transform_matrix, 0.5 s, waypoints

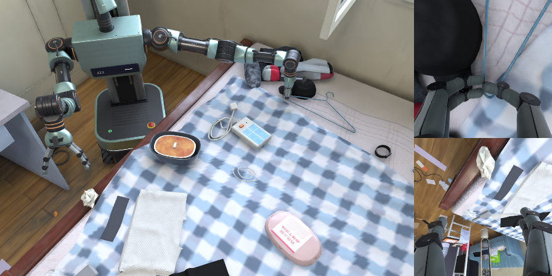R 736 -168 251, 50 0 -87, 0 100 0, 126, tips 0 -75 146, 12 74 147, -12 74 147. L 314 841 18, -1 8 -100, 92 -39 -4, 0, tips 0 9 129, 12 -7 131, -12 -7 130. Camera 1536 213 1309, -62 10 -78, 18 98 -1
right matrix: -0.868 0.002 0.497 0.736 0.001 1.000 -0.001 -0.168 -0.497 -0.001 -0.868 0.251; gripper: 0.126; thumb: 0.000 -0.075 0.146; index: 0.012 0.074 0.147; middle: -0.012 0.074 0.147
left matrix: 0.388 0.922 -0.005 0.314 0.919 -0.386 0.080 0.841 0.072 -0.036 -0.997 0.018; gripper: 0.000; thumb: 0.000 0.009 0.129; index: 0.012 -0.007 0.131; middle: -0.012 -0.007 0.130

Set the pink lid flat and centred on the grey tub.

right matrix: -0.868 0.002 0.496 0.736 0.001 1.000 -0.001 -0.168 -0.496 0.000 -0.868 0.251
left matrix: 0.388 0.922 -0.006 0.314 0.919 -0.386 0.081 0.841 0.072 -0.037 -0.997 0.039; thumb: 0.000 -0.001 0.123; index: 0.012 0.002 0.126; middle: -0.012 0.000 0.126
